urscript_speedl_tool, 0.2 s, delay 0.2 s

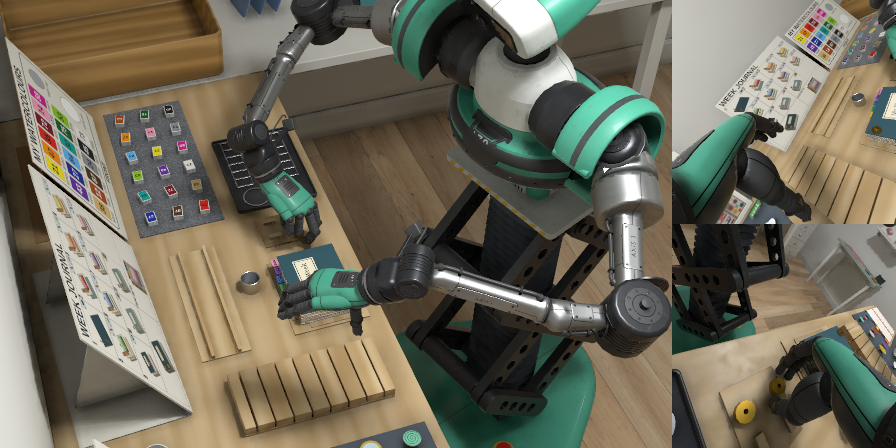R -62 1534 1546, -1 100 0, 80 1 -60, 28, tips 15 25 124, 24 68 125, 6 69 125, -10 40 66, -21 39 60. L -10 1347 1167, -21 98 8, 93 22 -29, 96, tips 15 12 123, 21 -106 124, 4 -106 125, -13 -107 122, -28 -104 102. Base. Camera 1553, 1 70 71, 100 -1 0

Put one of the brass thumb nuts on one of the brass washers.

speedl(in_tool([0.000, 0.000, 0.000, 0.00, 0.00, 0.00]), a=5) # right
rq_move(204) # right
set_thumb([0.000, 0.010, 0.000]) # right
set_index([0.000, 0.003, 0.000]) # right
set_middle([0.000, -0.006, 0.000]) # right
set_ring([0.000, 0.000, 0.000]) # right
set_little([0.000, 0.000, 0.000]) # right
speedl(in_tool([0.000, 0.000, 0.000, 0.00, 0.00, 0.00]), a=5) # left
rq_move(0) # left
set_thumb([0.000, 0.000, 0.000]) # left
set_index([0.000, 0.000, 0.000]) # left
set_middle([0.000, 0.000, 0.000]) # left
set_ring([0.000, 0.000, 0.000]) # left
set_little([0.000, 0.000, 0.000]) # left
set_base([0.000, 0.000, 0.00])
